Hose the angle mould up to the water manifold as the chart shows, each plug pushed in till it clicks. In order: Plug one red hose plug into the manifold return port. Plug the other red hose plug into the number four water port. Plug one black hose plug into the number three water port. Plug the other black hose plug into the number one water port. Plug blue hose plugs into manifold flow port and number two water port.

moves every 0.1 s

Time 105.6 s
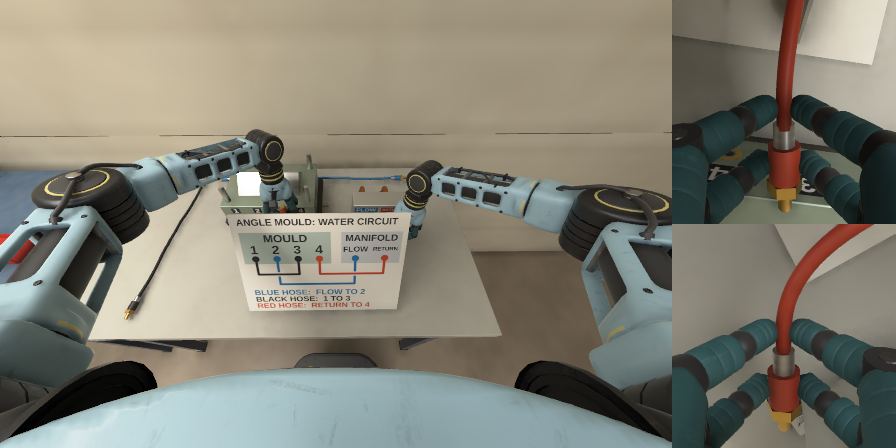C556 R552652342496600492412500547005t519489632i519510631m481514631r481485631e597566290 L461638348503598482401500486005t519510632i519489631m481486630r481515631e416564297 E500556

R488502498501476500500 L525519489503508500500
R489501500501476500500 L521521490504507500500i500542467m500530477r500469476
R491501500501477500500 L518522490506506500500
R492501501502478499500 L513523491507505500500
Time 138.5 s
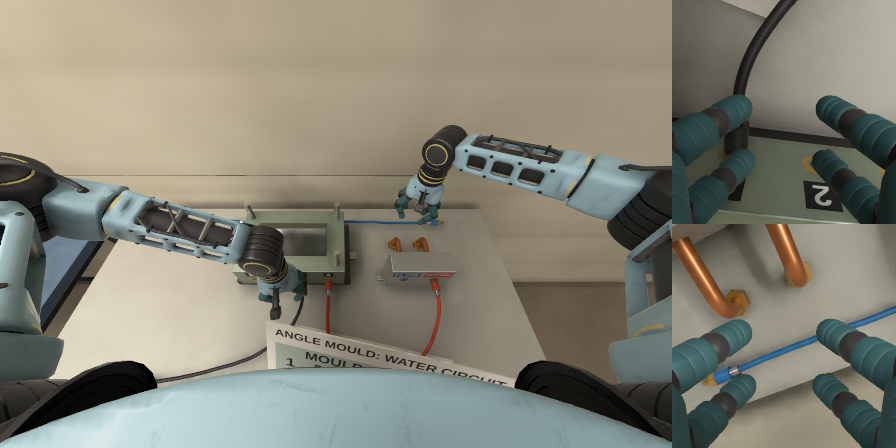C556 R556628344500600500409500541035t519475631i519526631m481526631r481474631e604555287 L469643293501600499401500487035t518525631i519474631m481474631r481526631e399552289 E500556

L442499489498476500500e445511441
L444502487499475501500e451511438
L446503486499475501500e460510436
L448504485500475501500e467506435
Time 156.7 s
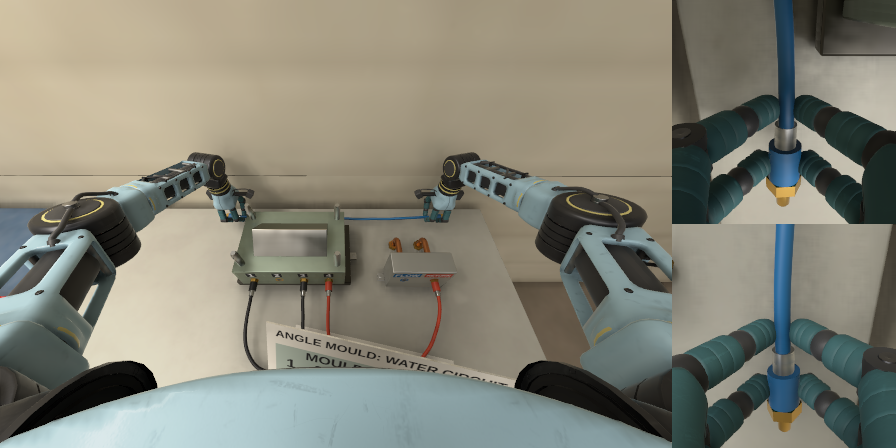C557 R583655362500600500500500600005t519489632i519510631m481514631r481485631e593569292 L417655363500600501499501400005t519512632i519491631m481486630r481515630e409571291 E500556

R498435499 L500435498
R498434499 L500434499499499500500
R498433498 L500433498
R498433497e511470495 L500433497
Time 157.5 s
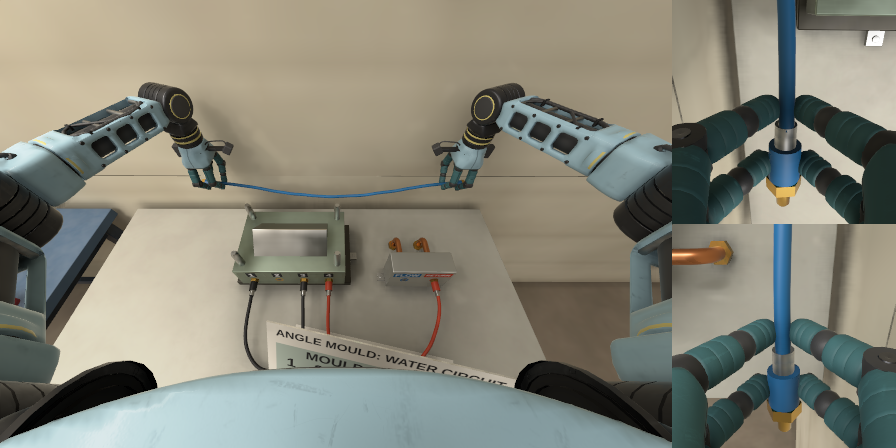C556 R581613361500600501500499600005t518489632i519510631m481514631r481485631e604550287 L417613362500600501500501400005t519512632i519491631m481486630r481515630e397553287 E500556

R498455495 L500455495e500482500
R499468496 L500468496e502488502
R499481497 L500481497
R499491498
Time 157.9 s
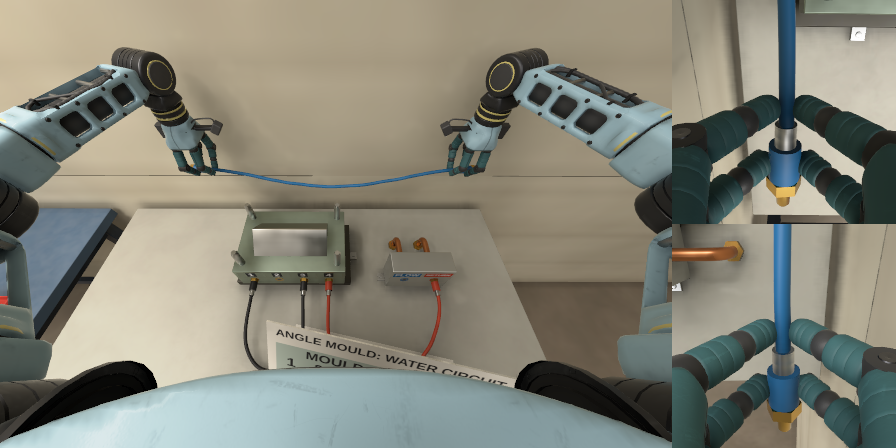C556 R581601360500600500500500600005t518489632i519510631m481514631r481485631e605546287 L417601361500600500500500400005t519512632i519491631m481486630r481515630e396548286 E500556

hold
hold
hold
hold
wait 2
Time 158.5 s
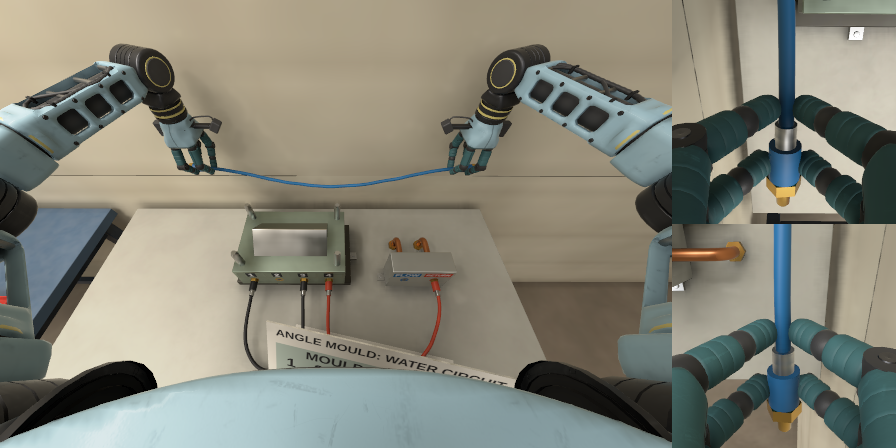C556 R581600360500600500500500600005t518489632i519510631m481514631r481485631e605546286 L417600360500600500500500400005t519512632i519491631m481486630r481515630e396547286 E500556

hold
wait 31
B494500500
B482500500
B468500500
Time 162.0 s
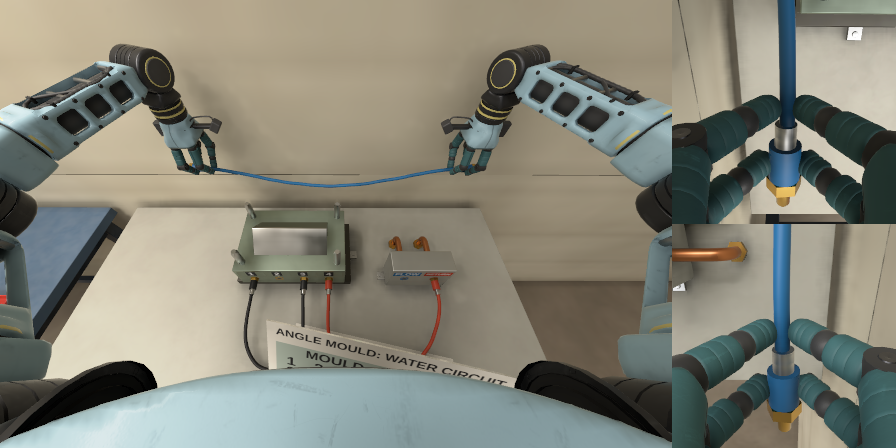C557 R581601359500600499500501600005t518489632i519510631m481514631r481485631e605545284 L417601360500600499499499400005t519512632i519491631m481486630r481515630e396547283 E500556

B456499499
B446499499
L501497495 B438499499
B435499500
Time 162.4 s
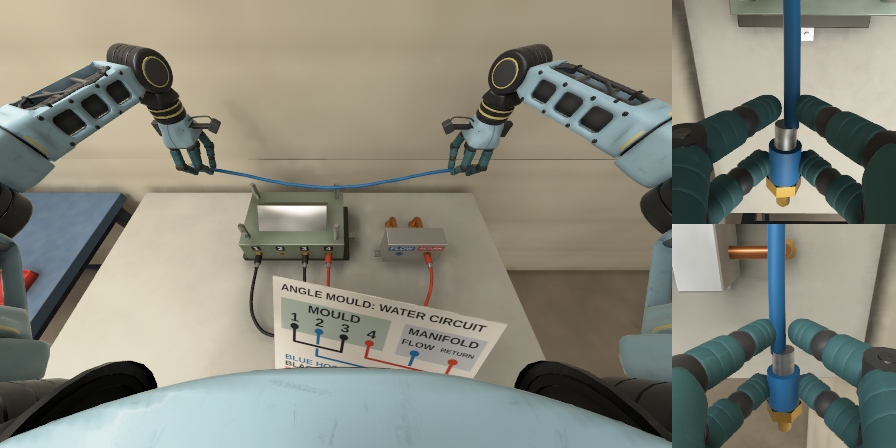C557 R581600359500600500500500600005t518489632i519510631m481514631r481485631e605545286 L417599360500600500500500400005t519512632i519491631m481486630r481515630e395547285 E500556

B434499499
B437499499
B443500499
B453500500
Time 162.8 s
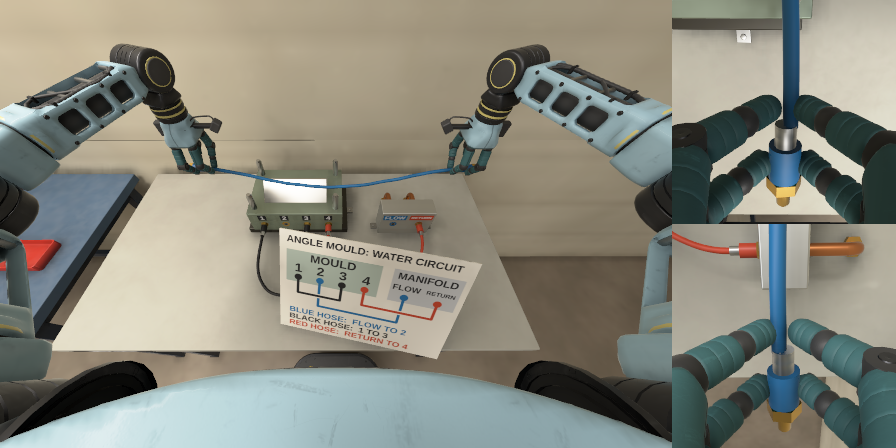C556 R581600360500600500500500600005t518489632i519510631m481514631r481485631e605546288 L417600361500600500500500400005t519512632i519491631m481486630r481515630e396548287 E500556

B464500500
B477499500
hold
hold
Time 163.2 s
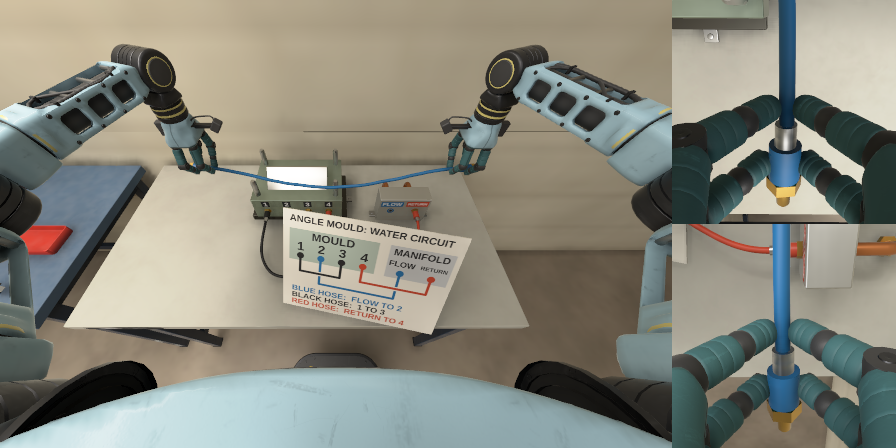C556 R581600361500600500500500600005t518489632i519510631m481514631r481485631e604546289 L417600362500600500500500400005t519512632i519491631m481486630r481515630e397548289 E500556

hold
hold
hold
hold
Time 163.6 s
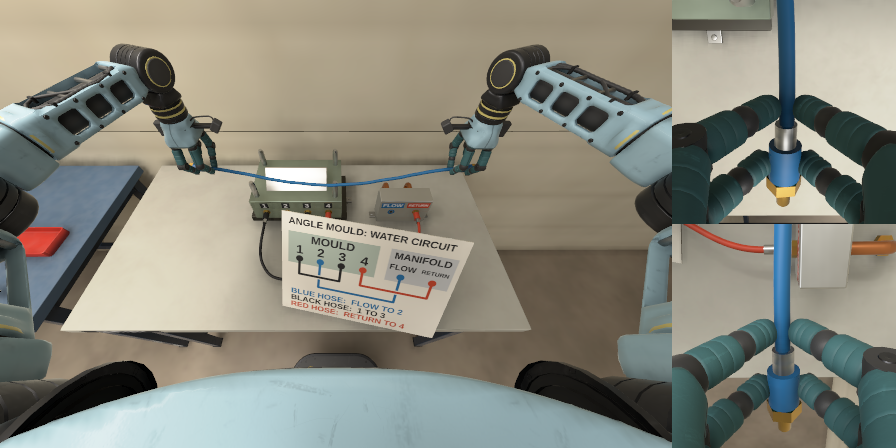C557 R581600359500600500500500600005t518489632i519510631m481514631r481485631e605545285 L417600360500600500499500400005t519512632i519491631m481486630r481515630e396547285 E500556

hold
hold
hold
hold
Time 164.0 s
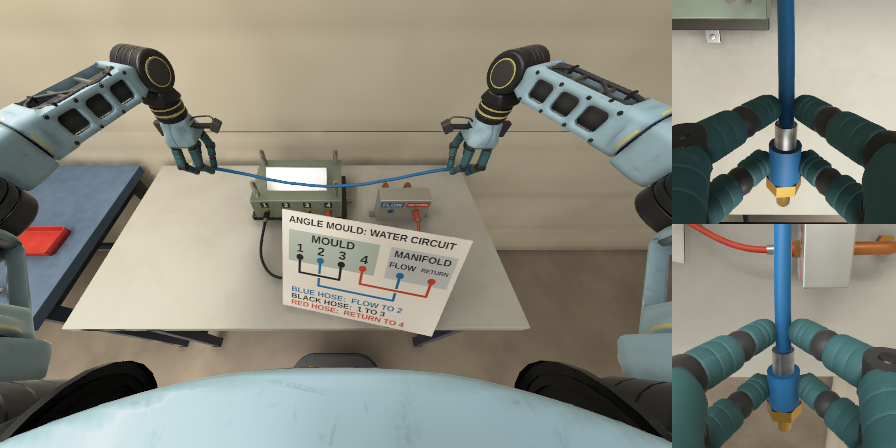C556 R581600360500600500500500600005t518489632i519510631m481514631r481485631e605546287 L417600361500600500500500400005t519512632i519491631m481486630r481515630e396548286 E500556

R500499498
hold
L500498497
hold
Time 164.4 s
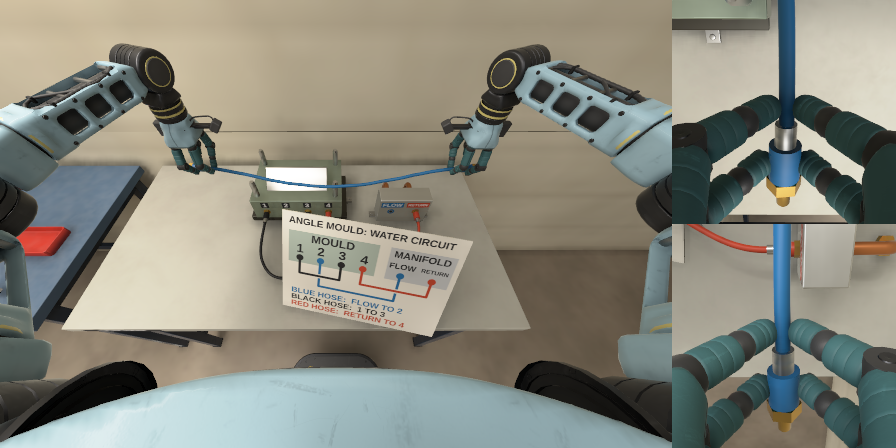C556 R581600360500600500500500600005t518489632i519510631m481514631r481485631e605546287 L417600361500600500500500400005t519512632i519491631m481486630r481515630e396547286 E500556

hold
hold
hold
hold
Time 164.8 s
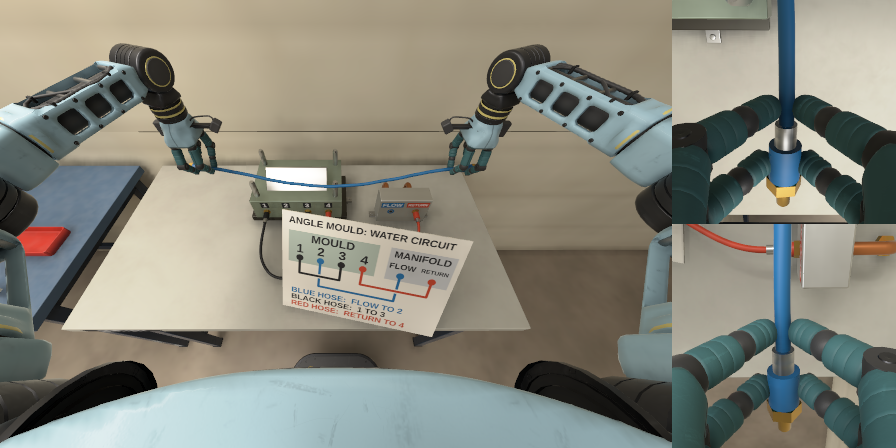C556 R581600360500600500500500600005t518489632i519510631m481514631r481485631e605546286 L417600360500600500500500400005t519512632i519491631m481486630r481515630e396547286 E500556

hold
hold
hold
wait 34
R498504496500497500500 L499503498500501500500
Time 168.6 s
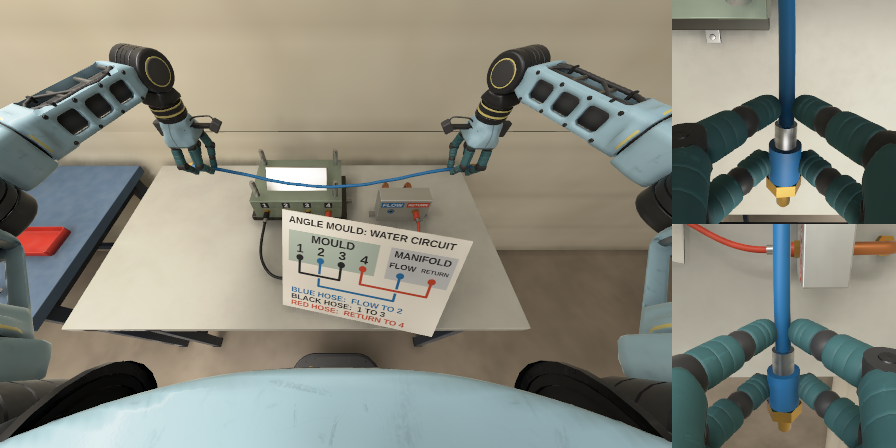C556 R581600360500600500500500600005t518489632i519510631m481514631r481485631e605546286 L417600360500600500500500400005t519512632i519491631m481486630r481515630e396547286 E500556

R495511494500494500500 L499507497500503500500
R491522491500488500500 L497514496500506500500
R488530488500484500500 L496519495500509500500
R485536486500480500500 L495524494500510500500
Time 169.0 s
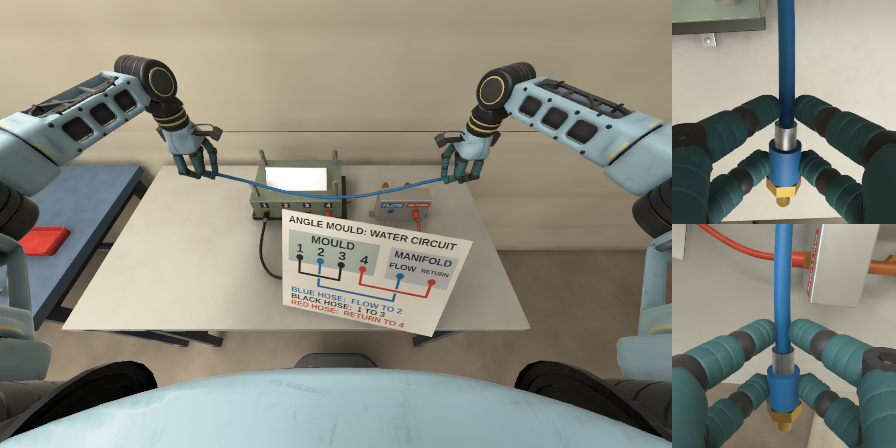C556 R578607357500600500487500599005t518489632i519510631m481514631r481485631e606548286 L416605360500600500493500400005t519512632i519491631m481486630r481515630e396549285 E500556

R483539484500478501500 L495526494500511500500
R482539484500476501500 L495526494500511500500
R482537485500476502500 L495525494500511500500
R482535486500476501500 L495524495500511500500
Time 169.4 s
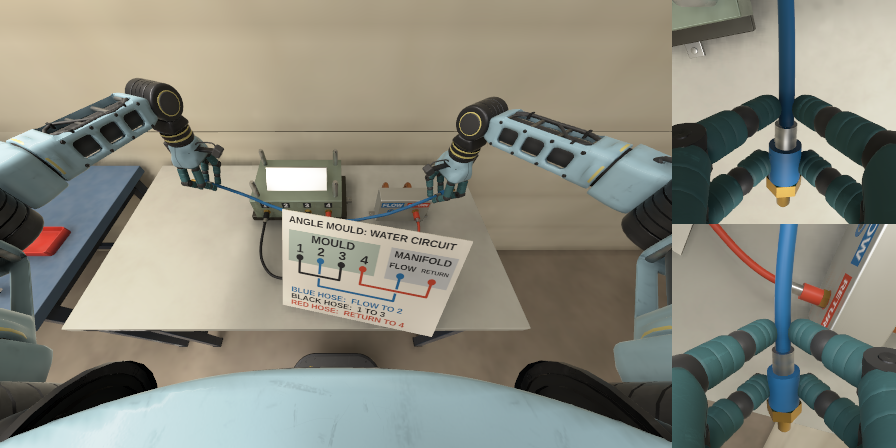C556 R572620353500600499461500592005t518489632i519510631m481514631r481485631e607553285 L414613358500600499480499402005t519512632i519491631m481486630r481515630e394552284 E500556

R482533487499476502500e494510505 L495523496501511500500
R482531488499475502500 L495522497501510500500
R482528490499476502500 L495520498501510500500
R483526491499476502500 L495519498500509500500
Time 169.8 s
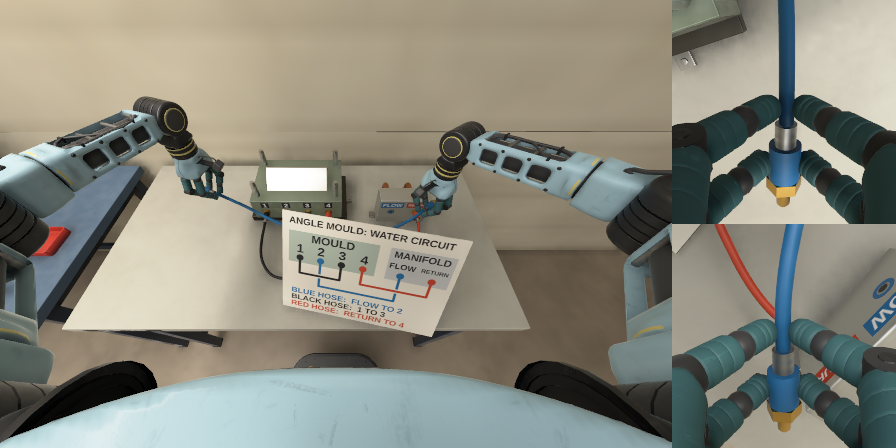C556 R566631349498600498437501578005t518489632i519510631m481514631r481485631e605556286 L412621358500600500469500405005t519512632i519491631m481486630r481515630e394555283 E500556

R483524491499476502500 L496517499500509500500
R483522493499476502500 L496516500500509500500
R483521493499476501500 L496515500500509500500
R483521494499476501500 L496514500500508500500
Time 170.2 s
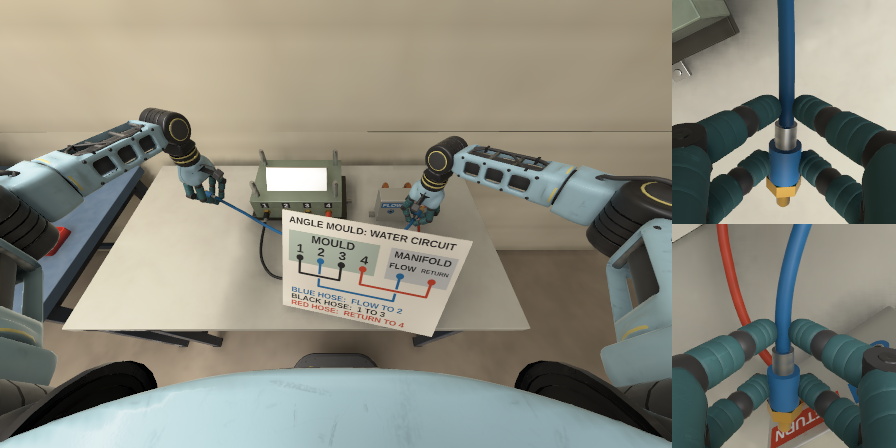C556 R560639347498600496419500558005t519489632i519510631m481514631r481485631e602560288 L411627358500600500459500409005t519512632i519491631m481486630r481515630e395558284 E500556

R483521495499476501500 L496514500500508500500
R483520496499476501500 L496514500500508500500
R484520496500476501500 L496513500501508500500
R484519497500476500500 L497513499500507500500
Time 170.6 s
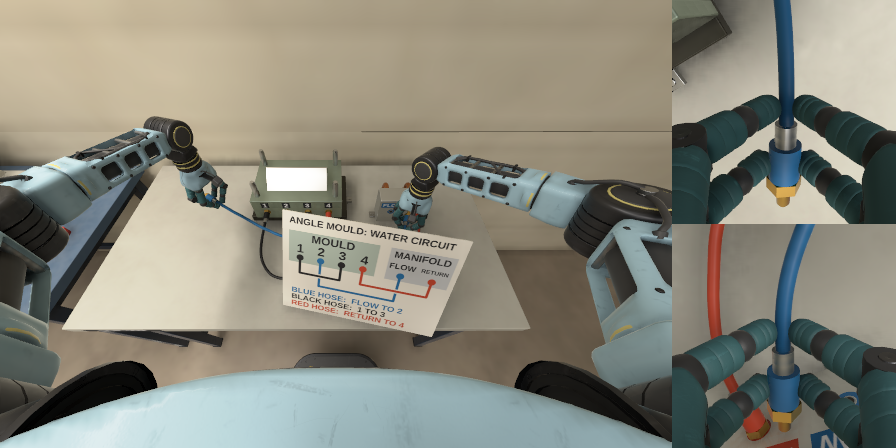C556 R555646346498600494406500534005t519489632i519510631m481514631r481485631e598564290 L410632359500600500451500413005t519512632i519491631m481486630r481515630e396560284 E500556

R484519498500476500500e483509508 L497512499500507500500
R485518499501477500500e483507509 L498511499500506500500
R486516499501479500500 L498510500501506500500e505502505
R489513499501483500500 L498508499501505500500
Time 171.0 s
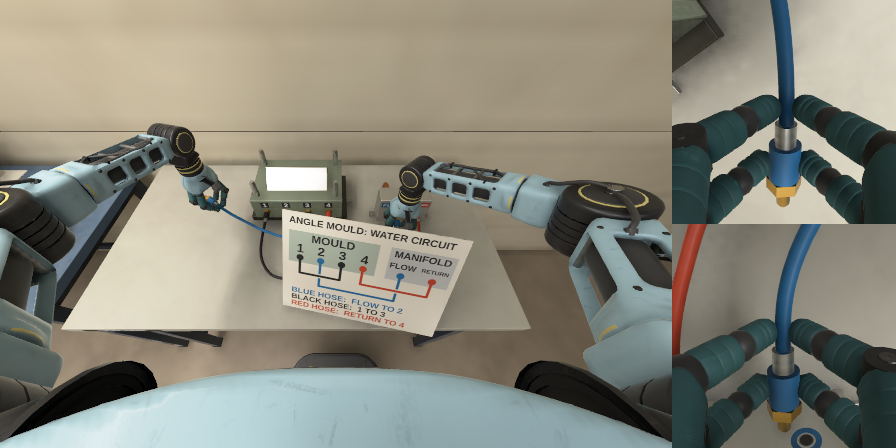C556 R550652346500600494400500508005t519489632i519510631m481514631r481485631e593566293 L409636359500600500445500417005t519512632i519491631m481486630r481515630e397561285 E500556

R493508499501488500500 L499505499
R497505498 L500502498500502500500
R499502498500497500500
hold
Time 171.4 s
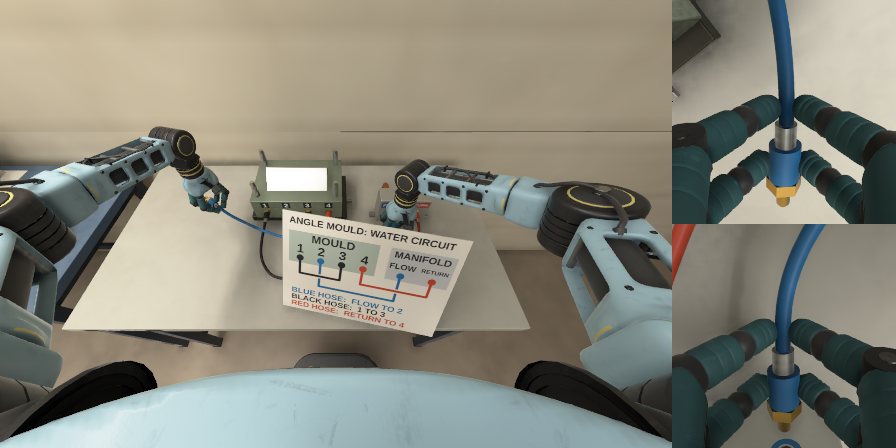C556 R549654346500600494400500500005t519489632i519510631m481514631r481485631e591567293 L408637359500600500443500418005t519512632i519491631m481486630r481515630e397561285 E500556

hold
hold
hold
hold
R501499499
hold
hold
R501499499
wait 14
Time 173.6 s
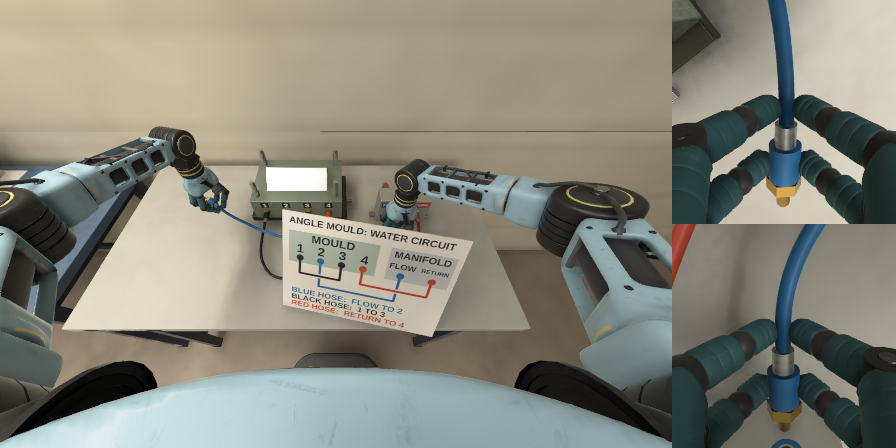C556 R549654346500600494400500500005t519489632i519510631m481514631r481485631e591567294 L408637359500600500443500418005t519512632i519491631m481486630r481515630e397561285 E500556

R500499505501500500500
R500498510502500500500
R499498513
R500498513
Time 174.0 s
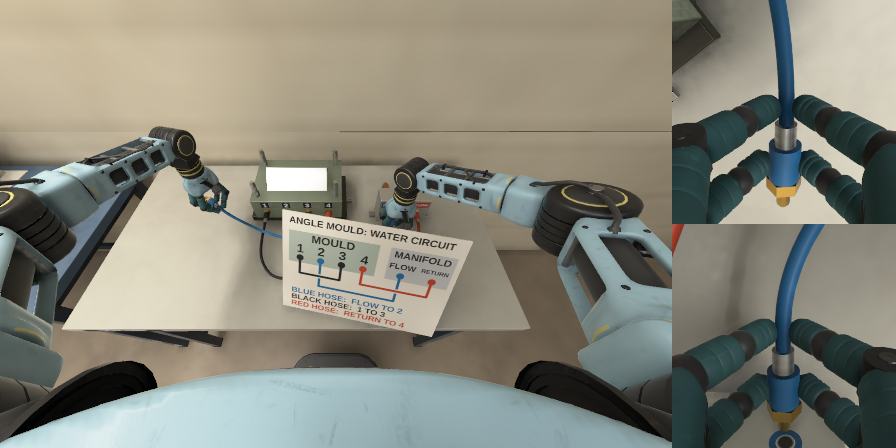C556 R548654349500600495400500500005t519489632i519510631m481514631r481485631e589568294 L408637359500600500443500418005t519512632i519491631m481486630r481515630e397561285 E500556

R500499511
R500499510
R500499510
R500499510
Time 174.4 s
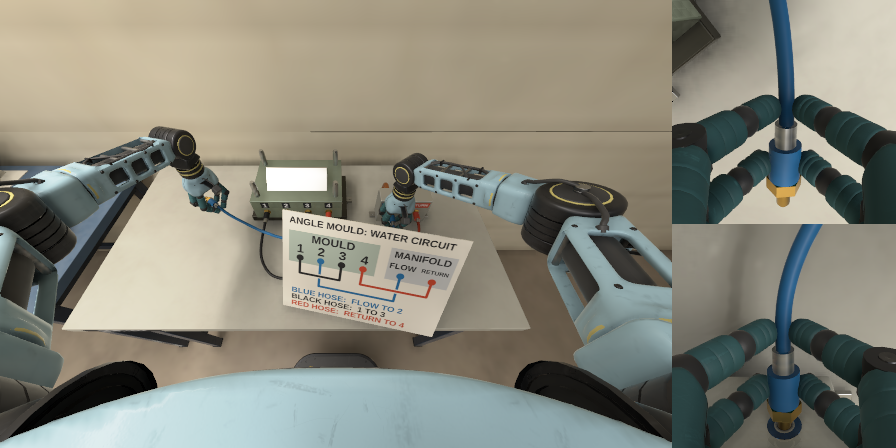C556 R548653353500600495400500500005t519489632i519510631m481514630r481485631e586568296 L408637359500600500443500418005t519512632i519491631m481486630r481515630e397561285 E500556

R501499510
R501499512
R501500512
R501499513
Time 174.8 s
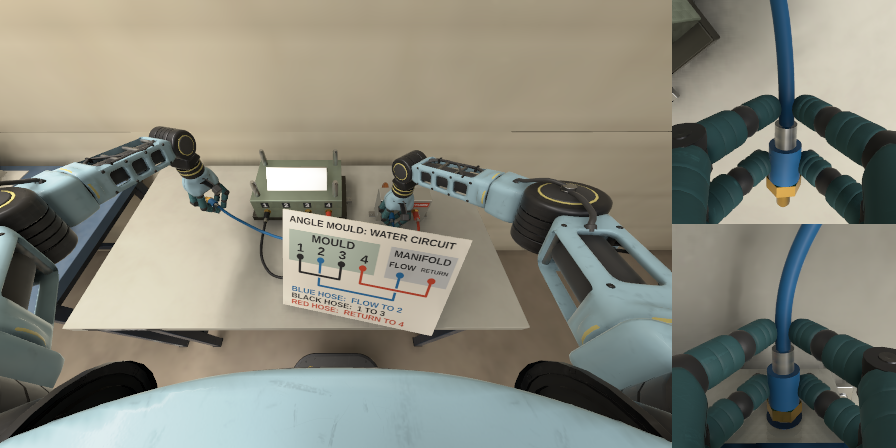C556 R548654356500600495400500500005t519489632i519510631m481514630r481485631e583569298 L408637360500600500443500418005t519512632i519491631m481486630r481515630e397561287 E500556

hold
hold
hold
hold
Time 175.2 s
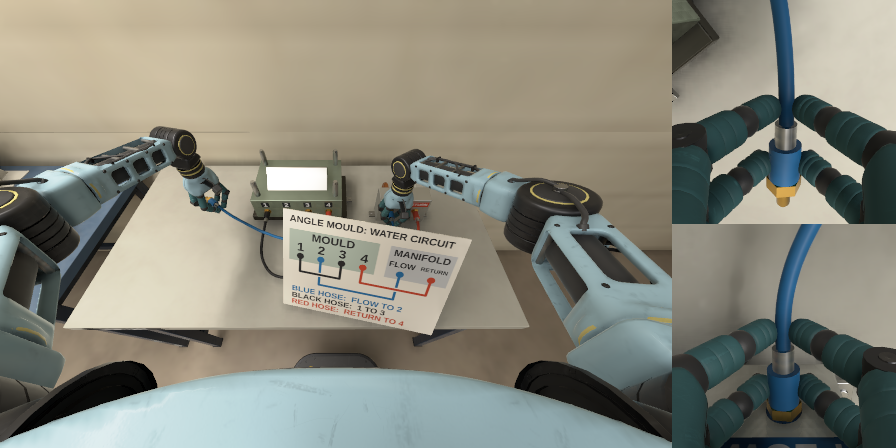C556 R548654358501600495400501500005t519489632i519510631m481514630r481485631e581570299 L408637360500600500443500418005t519512632i519491631m481486630r481515630e398562288 E500556

hold
hold
R501499502
R501499497
R501499496
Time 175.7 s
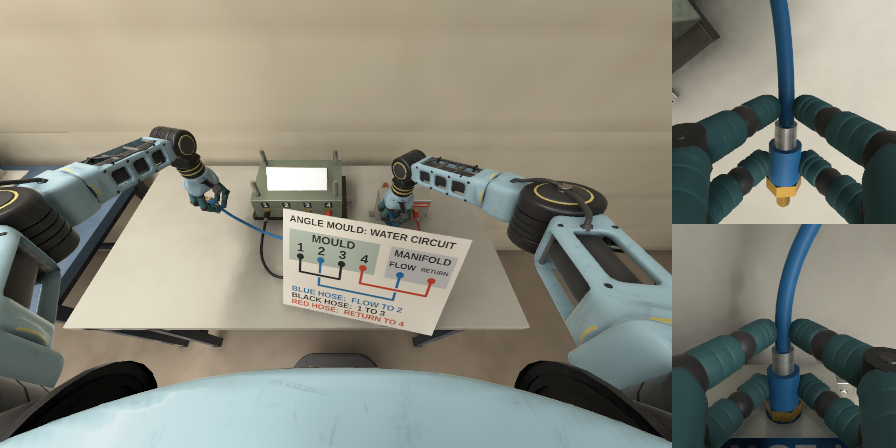C556 R548654357500600496400501500005t519489632i519510631m481514630r481485631e582570298 L408637360500600500443500418005t519512632i519491631m481486630r481515630e398562287 E500556

hold
hold
hold
L500498498
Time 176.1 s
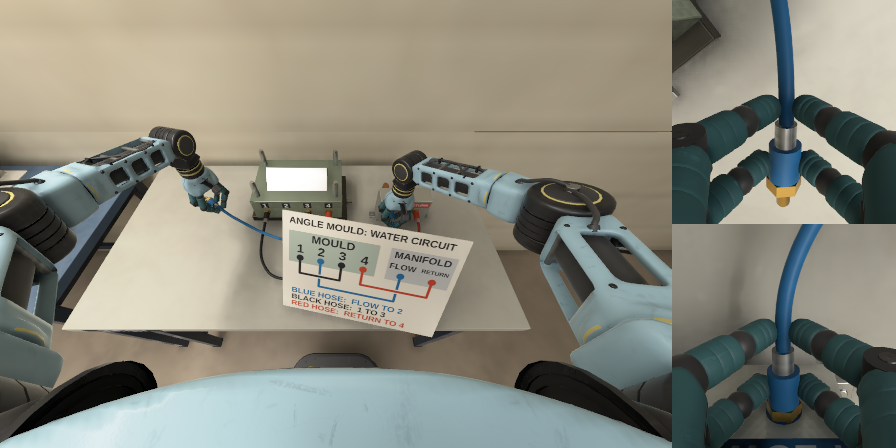C556 R548653356500600496400500500005t519489632i519510631m481514630r481485631e584569296 L408637359500600500443500418005t519512632i519491631m481486630r481515630e397561285 E500556

hold
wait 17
R500499498t500526484i500463473m500465477r500536477
Rt500508494i500485491m500484492r500517492
R501498498t500490499i500509499m500505500r500495500
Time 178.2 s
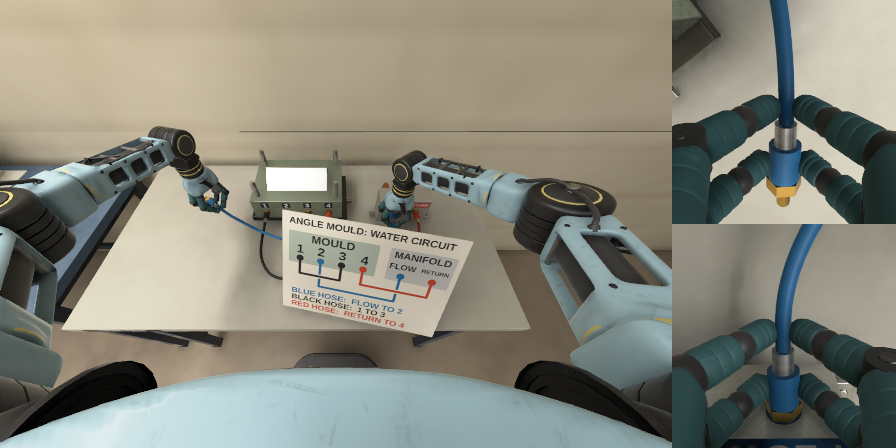C557 R548653356500600496400500500005t519489631i519510631m481514630r481485631e584569296 L408637359500600500443500418005t519512632i519491631m481486630r481515630e397561285 E500556

R501497498t500486500i500515500m500511501r500490501
R501495498t500485500i500518500m500513501r500489500
R500490497t500491500i500512500
R500482495t500497500i500505500m500504500r500496500
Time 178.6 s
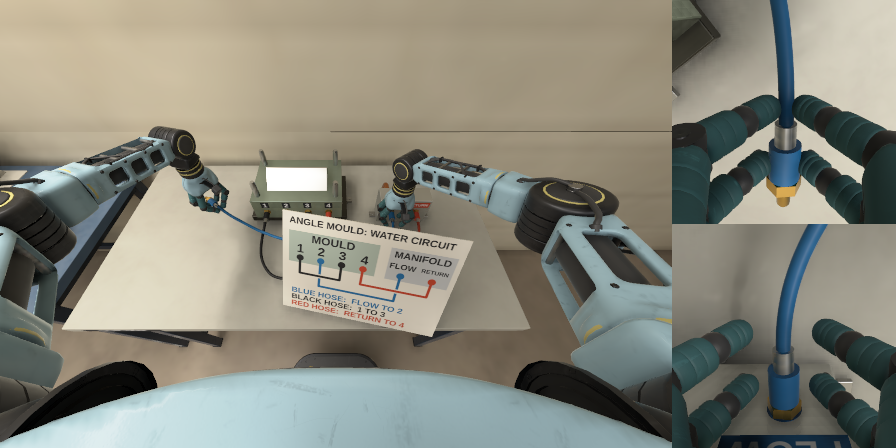C556 R548652356500600496400500500035t519474631i519525631m481525631r481475631e585568296 L408637359500600500443500418005t519512632i519491631m481486630r481515630e397561285 E500556

R500468492501504500500t500501500
R500457489501509499500i500499500m500499500r500501500e518476498
R500452488501515497500
R500452490501519496500
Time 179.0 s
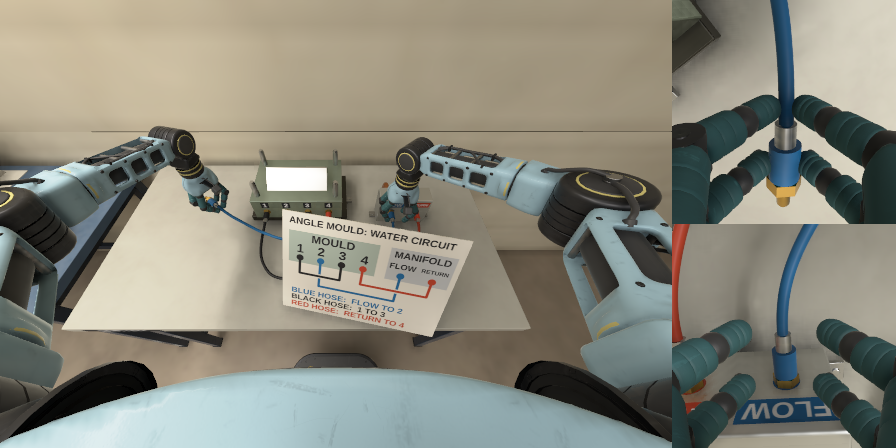C556 R548640353501600498400501508035t519475631i519526631m481526631r481474631e591562295 L408637359500600500443500418005t519512632i519491631m481486630r481515630e397561285 E500556

R499454491500522495500
R498457493500523495500
R496459493499523495500
R495462493499523494500 L501499499
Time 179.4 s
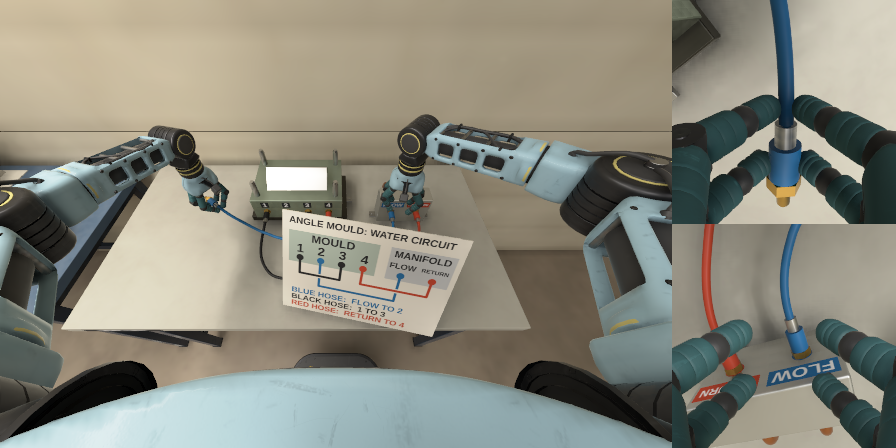C556 R547626351506600497406507532035t519475631i519526631m481525631r481475631e593555295 L408636359500600500443500418005t519512632i519491631m481486630r481515630e397561285 E500556

R494464493498523494500
R493466493497523494500e487484508
R492468493496523494500
R492469493495523494500
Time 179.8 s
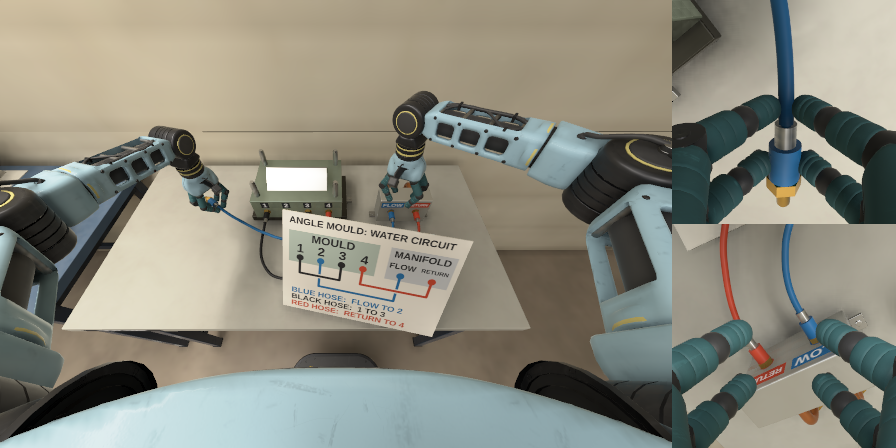C556 R545615349511599492418514556035t519475631i519526631m481525631r481475631e590550296 L408637359500600500443500418005t519512632i519490631m481486630r481515630e397561285 E500556

R491471493495523494500
R491471493495523494500
R491472493495523495500
R490473493494522495500
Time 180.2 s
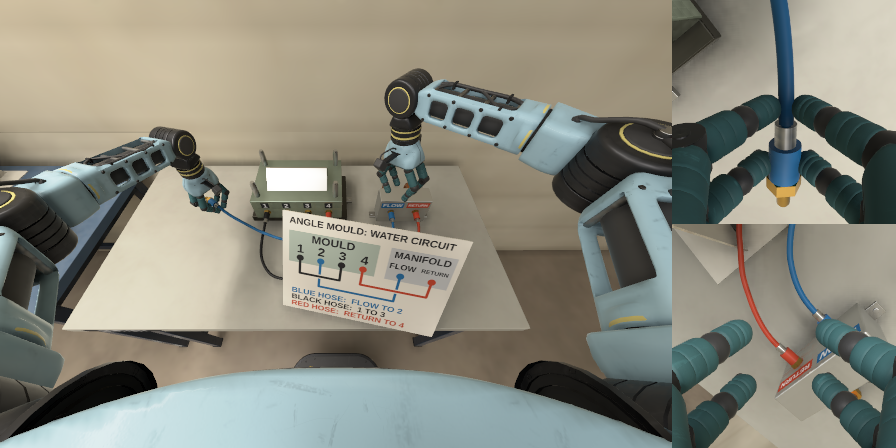C556 R542605347515598484436522574035t519475631i519526631m481525631r481475631e585547298 L408637359500600500443500418005t519512632i519490631m481486630r481515630e397561285 E500556

R489475491494522496500
R489477490493522496500
R488479488493522496500
R488480486493523497500e487491503
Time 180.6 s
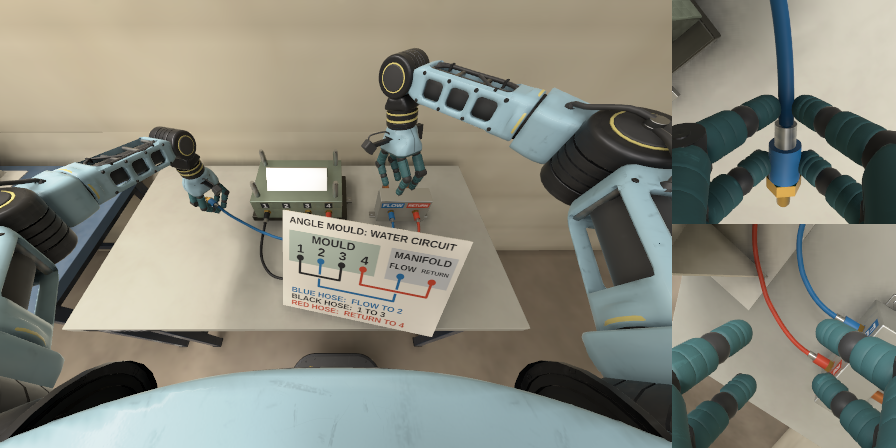C556 R538598344514595473458530586035t519475631i519526631m481525631r481475631e581545300 L408637359500600500443500418005t519512632i519490631m481486630r481515630e397561285 E500556

R487483483493523497500e490491502
R486485481493523498500e494489500
R484488478493522498500e496492500
R483492476493522499500e500495499
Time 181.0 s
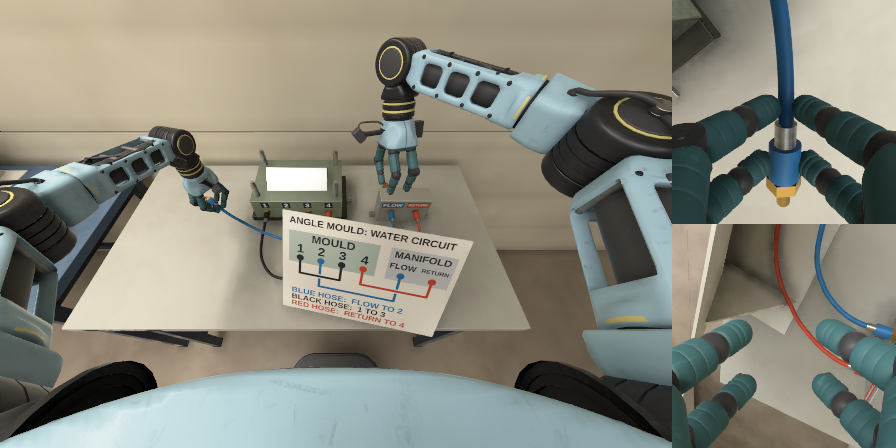C556 R533592338508592463482538591035t519475631i519526631m481525631r481475631e579541300 L408637359500600500443500418005t519512632i519490631m481486630r481515630e397561285 E500556

R482496473492522500500
R482500471492523500500
R482506468493522501500
R483513468494520501500
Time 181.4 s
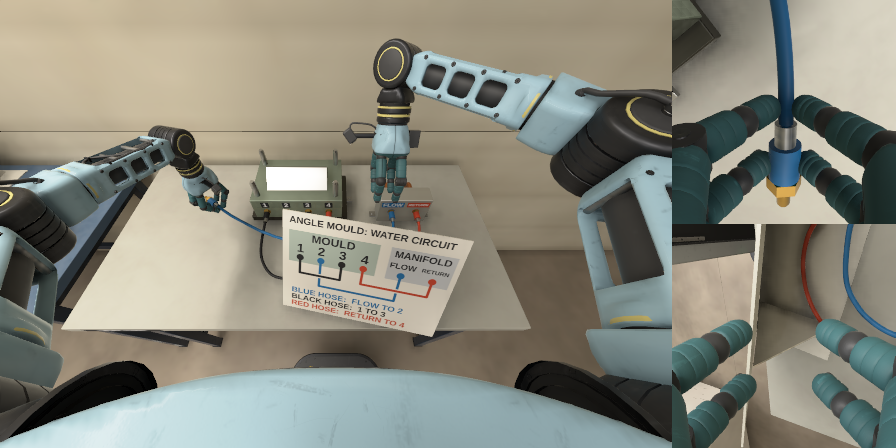C556 R527591329498589455506545589035t519475631i519526631m481525631r481475631e582541299 L408636359500600500443500418005t519512632i519490631m481486630r481515630e397561285 E500556

R487517472495515501500
R491516479496509501500
R496512487498505501500
hold
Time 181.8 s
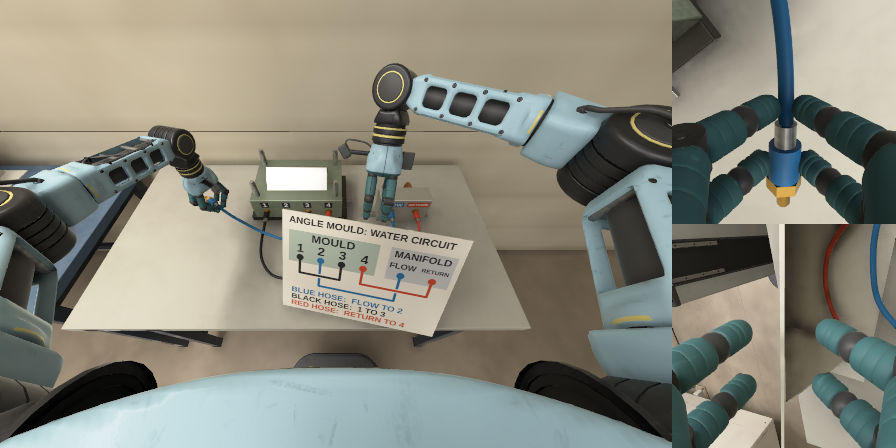C556 R522596322491587451517549585035t519475631i519526631m481525631r481475631e585544298 L408636359500600500443500418005t519512632i519490631m481486630r481515630e397561285 E500556

hold
R501500498
hold
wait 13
R501503497t500504500i500496500m500495500r500505500
